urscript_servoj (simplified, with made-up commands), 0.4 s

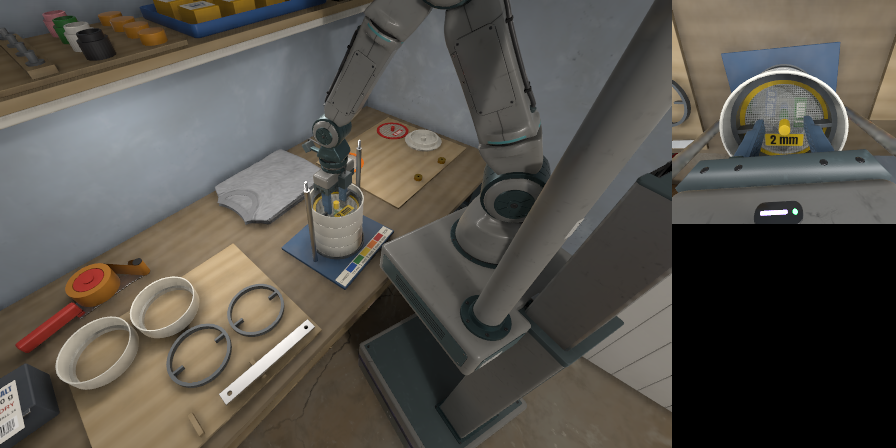R joints -40 24 -3 128 3 28 10, 367 235 160, -1 0 -100, 42 -91 0, 55. Torso joints 594. Base. Camera -195 511 736, 62 -30 -73, -47 -88 -3
servoj([-0.6901, 0.4262, -0.0459, 2.2313, 0.0489, 0.4930, 0.1729])
rq_move(128)
set_torso([0.594])
set_base([0.000, 0.000, 0.0000])

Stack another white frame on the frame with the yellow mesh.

servoj([-0.6901, 0.4274, -0.0458, 2.2315, 0.0490, 0.4916, 0.1729])
rq_move(140)
set_base([0.000, 0.000, -0.0001])
